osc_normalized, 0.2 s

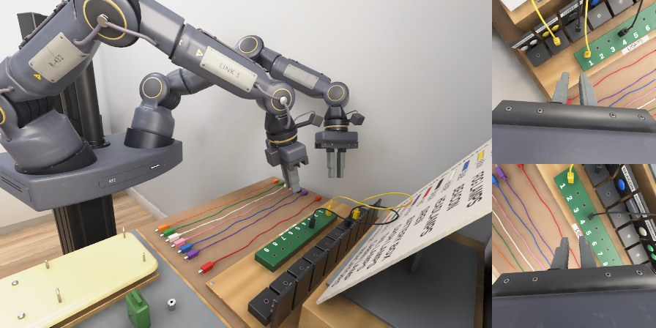R 598 127 134, 21 26 -94, 78 -63 0, 16. L 673 285 134, 22 -26 -94, -77 -64 0, 16. Base. Camera 760 -419 382, -45 83 -34, 86 50 7

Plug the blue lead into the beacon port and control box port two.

[-0.081, -0.112, 0.038, -0.130, 0.096, 0.071, 0.71, -0.060, 0.037, 0.037, 0.143, 0.093, -0.144, 0.72, 0.000, 0.000, 0.000]
